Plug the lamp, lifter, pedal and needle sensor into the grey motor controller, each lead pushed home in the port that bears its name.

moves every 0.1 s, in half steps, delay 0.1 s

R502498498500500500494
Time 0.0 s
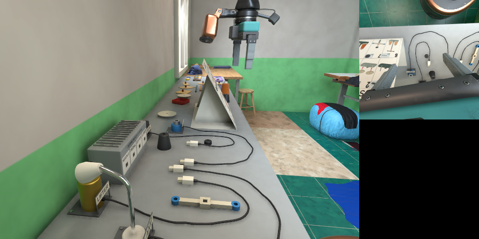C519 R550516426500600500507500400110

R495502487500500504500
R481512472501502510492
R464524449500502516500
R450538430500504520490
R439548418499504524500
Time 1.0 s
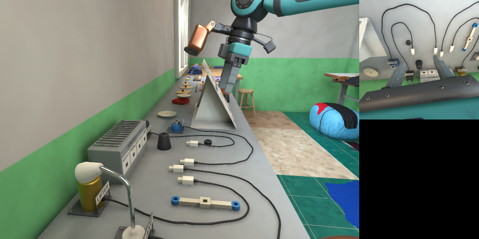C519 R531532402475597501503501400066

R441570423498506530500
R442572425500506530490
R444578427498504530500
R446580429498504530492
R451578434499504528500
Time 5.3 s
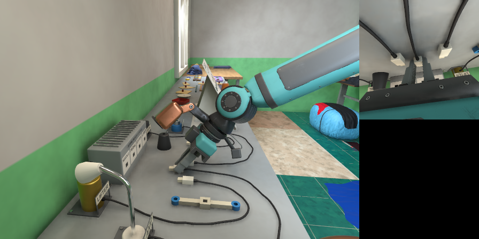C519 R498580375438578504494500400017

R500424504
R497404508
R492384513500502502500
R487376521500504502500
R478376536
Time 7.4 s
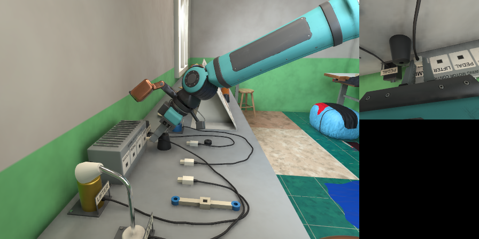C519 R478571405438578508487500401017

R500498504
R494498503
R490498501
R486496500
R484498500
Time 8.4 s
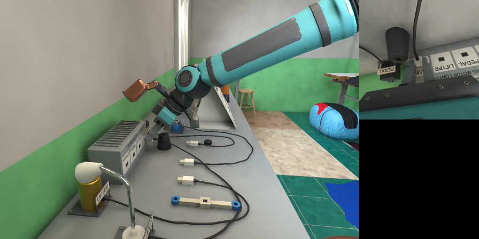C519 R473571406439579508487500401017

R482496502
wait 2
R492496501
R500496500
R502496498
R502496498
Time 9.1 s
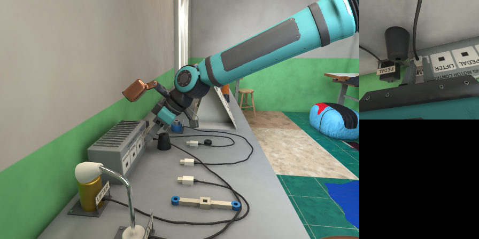C519 R473571406439579508487500401017

hold
hold
hold
R502496498500500500515
hold
hold
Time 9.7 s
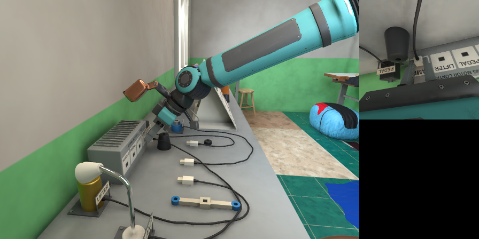C519 R473571406438578508487500401021

hold
R506490499
R514478498
R530462487
R547448473502500502500
R564444453
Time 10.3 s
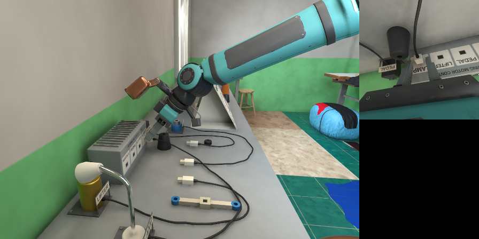C519 R475569406438578508487500401032

R574450436
R576466422500500502500
R573480412500498502500
R571492408500498502500
R572498406500498502500
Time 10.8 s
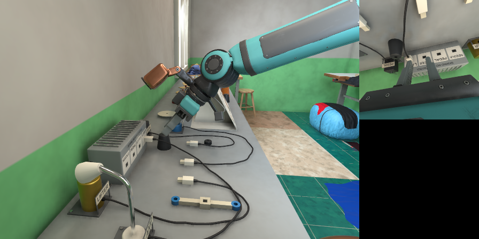C519 R489559393437577508487500401032

R572506406500500502500
R570512405500500502500
R565520411500500502500
R560524418
R550524435500498502500
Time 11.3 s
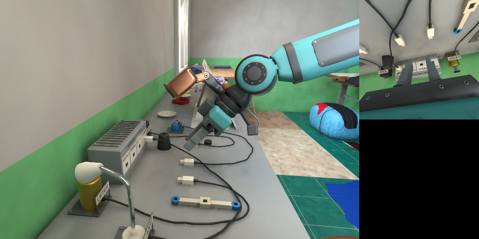C519 R506561370435576509488501401032

R536520454
R521514472
hold
hold
hold
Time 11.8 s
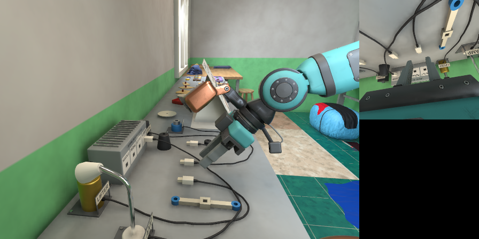C519 R513565361434575508488501401032

R488512501
R475528503500500502500
R463548504
R461556505
R467554504
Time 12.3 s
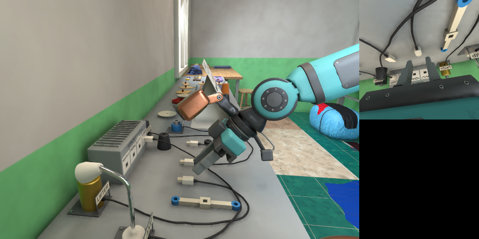C519 R509571361434575508488500401032

R477544503
R490528503
R498514502
R500504500
hold
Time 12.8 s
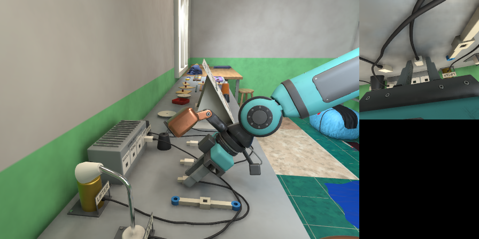C519 R504579362434575508488500401032

hold
R502498500500500500468
hold
hold
hold
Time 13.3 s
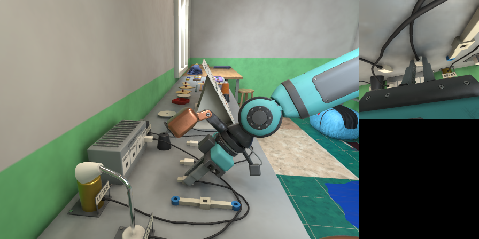C519 R504579362434575508488500401017

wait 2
R502480500
R500460502
R497428506
R495408509
R492390515
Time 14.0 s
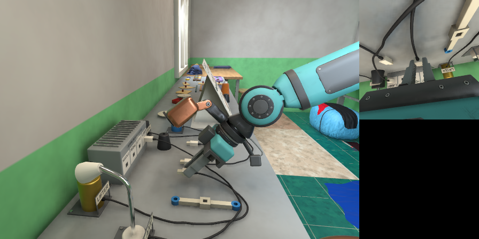C519 R504572362434575508488500401017

R487384521
R480386532
R473396545
R460416566
R450442581
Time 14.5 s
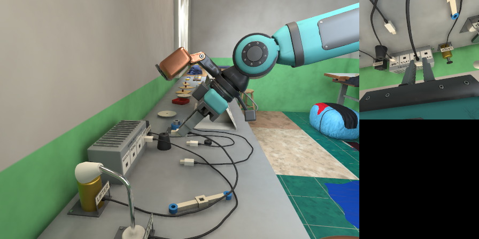C519 R500547369434575508488500401017

R443478592
R443512592
R451550577
R459578558
R470600533
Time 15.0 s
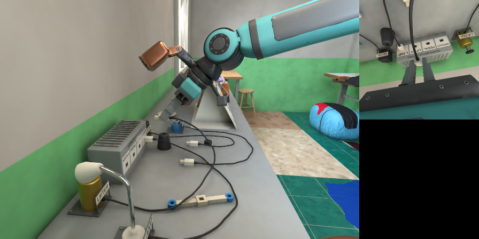C519 R487548388434575508489500401017

R476606515500502500500
R473596505
R468574502
R470544502
R478520501
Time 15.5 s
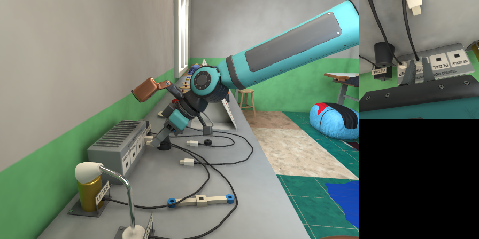C519 R480569392434575508488500401017

R490502501
hold
R500496498
hold
hold
hold
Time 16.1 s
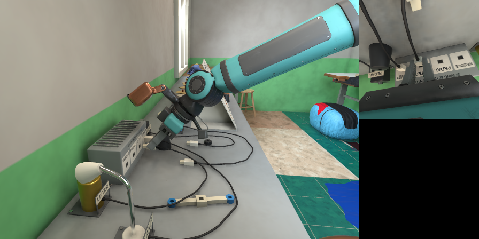C519 R478571392434575508488500401017

hold
R496498500
R490498501
R484498500
R484498500
R484498500
R484498500
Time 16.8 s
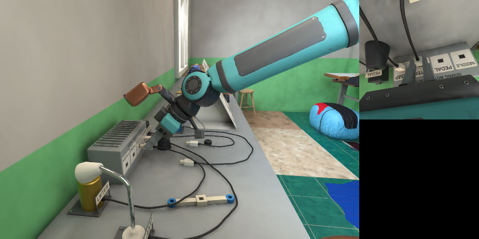C519 R475571392434575508488500401017

R480498502
R478498501
R475498503
R473498503
R478498501
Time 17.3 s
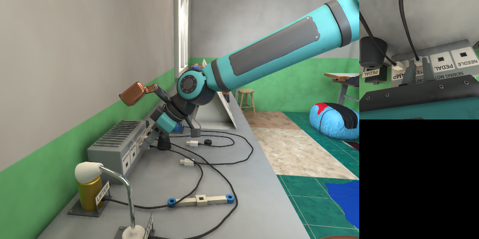C519 R473571392435576508488500401017

R482498502
hold
hold
R492498501
R500498500
R502498498
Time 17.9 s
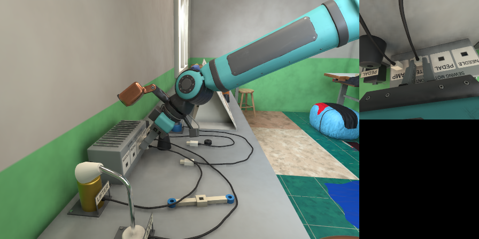C519 R472571392436576508488500401017

R502498498
hold
hold
hold
R502498498500500500515
hold
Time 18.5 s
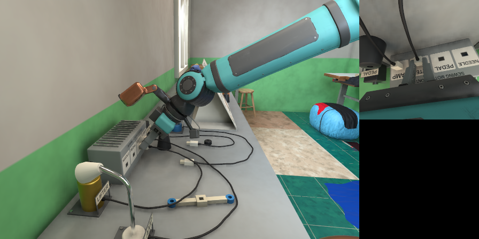C519 R472571392434575508488500401017

hold
hold
R506490499
R514476498
R534460502
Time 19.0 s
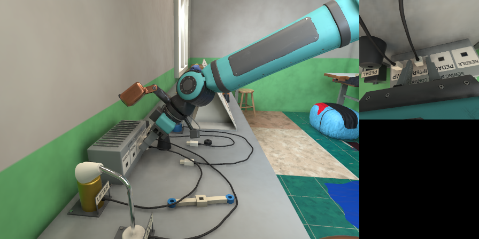C519 R473570392434575508488500401032

R556444507500500502500
R578442519
R595450531502502502500
R606468545
R609484551
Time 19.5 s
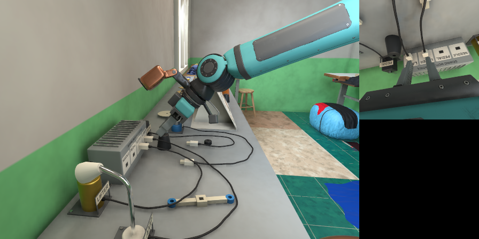C519 R487560396433574509487500401032

R608498555500502500500
R608510557500504500500
R604518557500504502500
R595524551
R576528541
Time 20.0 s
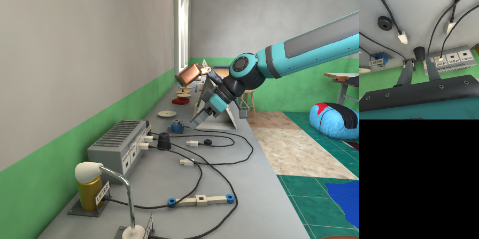C519 R511561409433573510485500401032

R553524528502502500500
R532514516
R515506506
hold
hold
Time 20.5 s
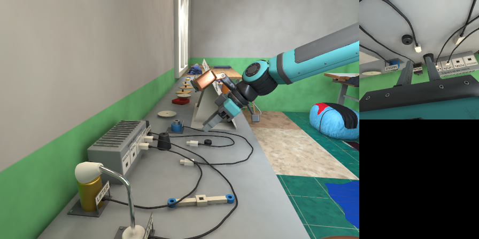C519 R520565414432573511484500401032

hold
hold
R490512501500502500500
R475528503
R463548506
R461556507
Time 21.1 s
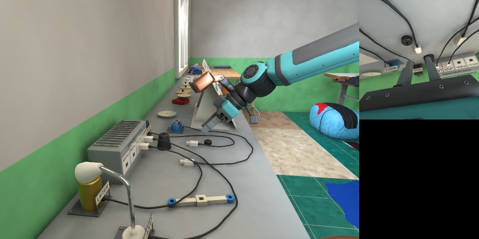C519 R519567414433573511484500401032

R467554504
R478544501
R490526501
R498514500
hold
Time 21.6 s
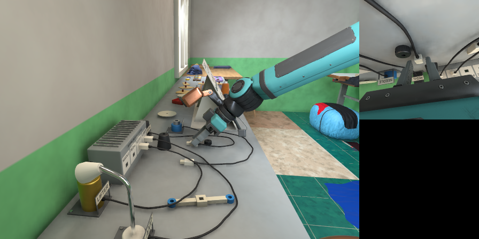C519 R512578415433573511484500401032

hold
hold
R500498498500500500468
hold
hold
R502496498
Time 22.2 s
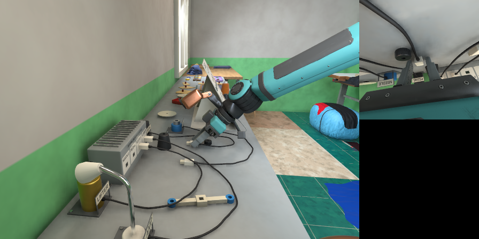C519 R511580416433573511484500401032

hold
hold
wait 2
R500480498
R500460496
R499426492
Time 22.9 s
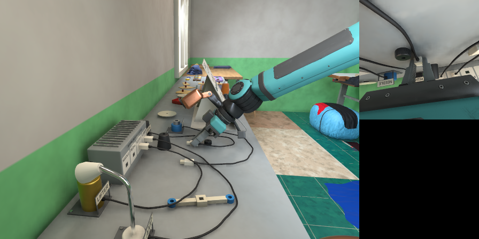C519 R511579415433573511484500401017

R495404489
R492384485
R488380480
R483380472
R476384463500498500500
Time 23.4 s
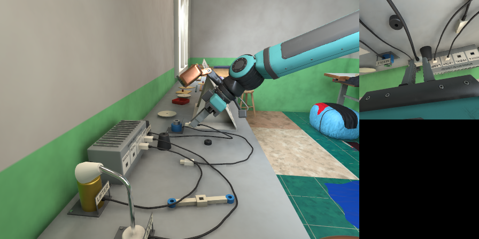C519 R510559413433573511484500401017

R468392450
R459404439
R449428421500498502500
R440452410
R435482404500496502500
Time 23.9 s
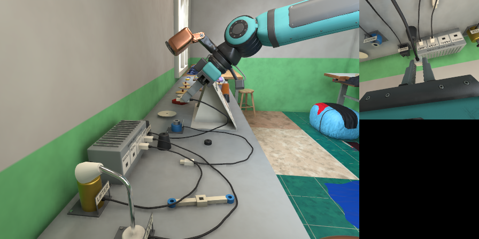C519 R502536402433574511484500401017

R433506403
R436536412
R443562423
R458588445498496500500
R472606466
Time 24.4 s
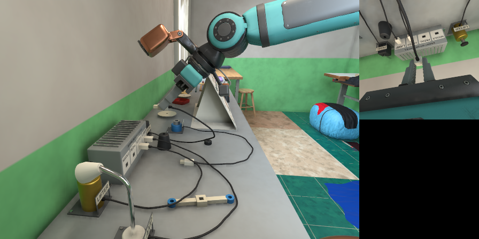C519 R487539382433573510486501401017

R482614486
R482616496
R478602501
R469580504
R471548505
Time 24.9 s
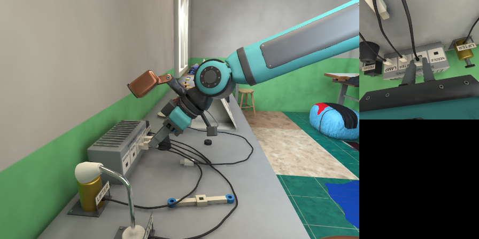C519 R481562377433573508487500401017

R478522501
R490504499
R496496500
R500496500
hold
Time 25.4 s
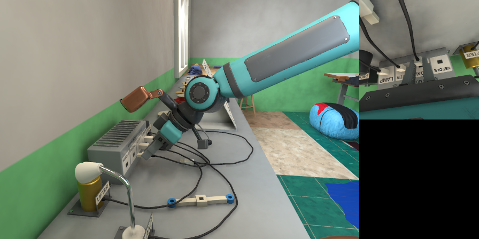C519 R476571378433573508487500401017

hold
R496498500
R490498499
R486498500
R486496500
R484496502
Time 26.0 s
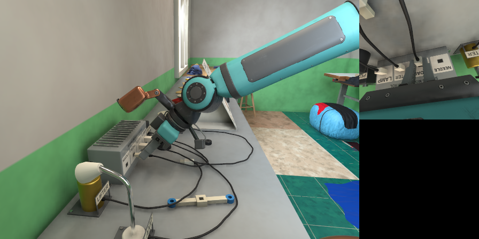C519 R474571378433574508487500401017

R484498502
R480498502
R478498501
R478498501
R476498501
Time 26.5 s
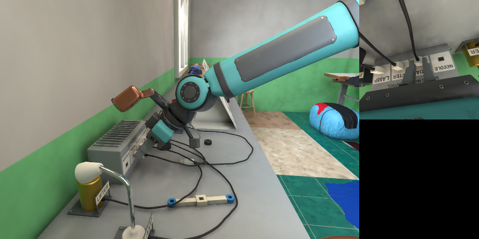C519 R471571379433574508487500401017

R482498502502500504500
hold
R482498502
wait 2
R492498499
R500498498
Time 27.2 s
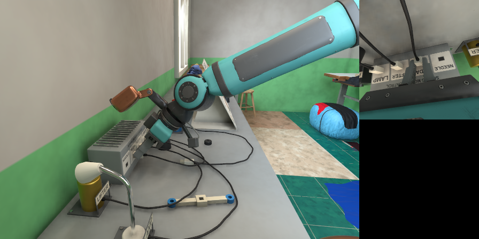C519 R470571379434575508488500401017

R502498498
hold
R502496498
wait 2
R502496498500498500515
hold
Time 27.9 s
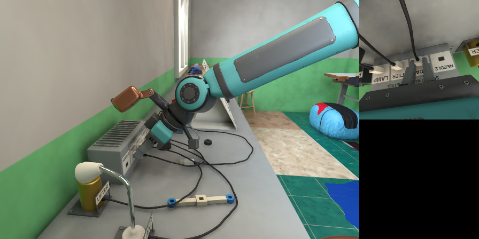C519 R470571379432573509487500401017

hold
hold
R506490499
R516478498
R536458498
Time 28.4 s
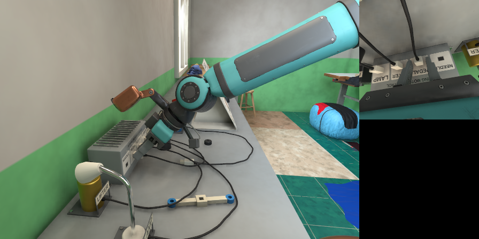C519 R471570379432573508488500401032

R561442497
R587440500
R608452505
R622474510500500498500
R625494513
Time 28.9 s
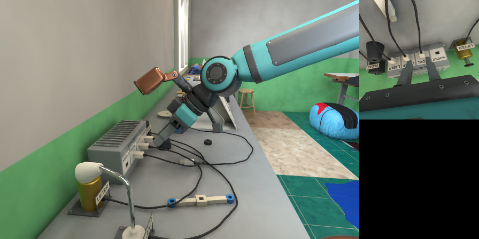C519 R485560379432573508488500401032

R621512514
R611526513
R589530511498500498500
R564528507
R536518504
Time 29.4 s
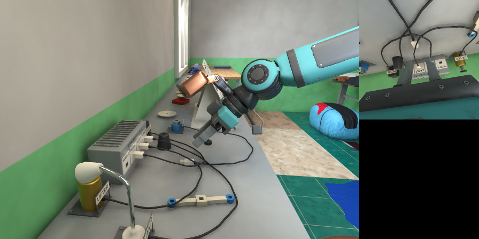C519 R510563382433573508488500401032

R516508502500500498500
hold
R502498500
hold
hold
R480502498500500500497
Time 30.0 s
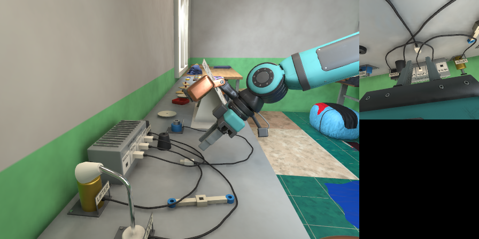C519 R515565382434574508488500401032

R456510495
R430520492500498500495
R423526489500498500491
R427530489
R439534491500498502500
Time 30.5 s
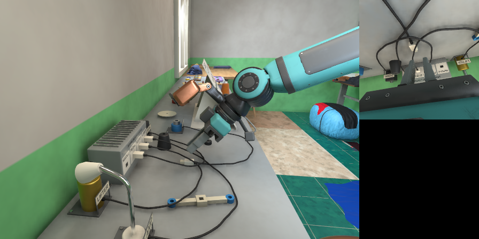C519 R506568382434575507489500401020

R460544497
R479548506500498502512
R498536518
R509518525
R526502521
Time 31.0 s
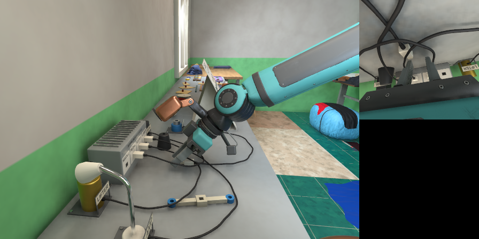C519 R495578382433574506490500400032

R541500511
R550500502
R549500496
R535502494
R523500497
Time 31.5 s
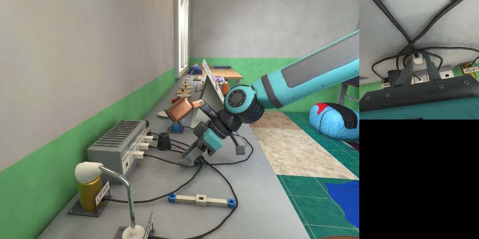C519 R503579384433574506491500400032

R512500499
hold
hold
R502498500500500500468
hold
